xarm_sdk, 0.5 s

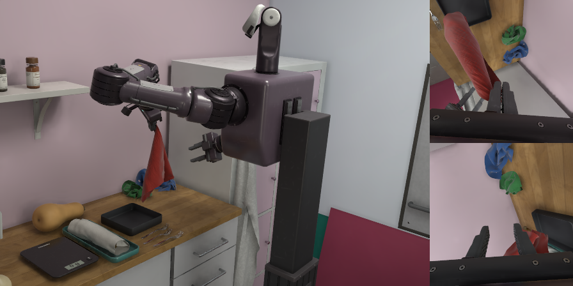R 440 -105 1137, 86 20 -47, -51 29 -81, 41. L 496 72 1268, 33 -49 -81, 87 -18 47, 2. Base. Camera -760 1257 1708, 60 -75 -27, -77 -64 6
right.set_servo_cartesian([439.6, -104.8, 1136.6, -120.2, 20.2, -88.5])
right.set_gripper_position(313)
left.set_servo_cartesian([495.6, 72.0, 1267.8, 149.9, 21.0, 66.4])
left.set_gripper_position(14)
base.move(0.0, 0.0, 0.0)

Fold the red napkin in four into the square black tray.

left.set_servo_cartesian([497.4, 68.8, 1261.9, 151.9, 16.5, 47.7])
left.set_gripper_position(22)
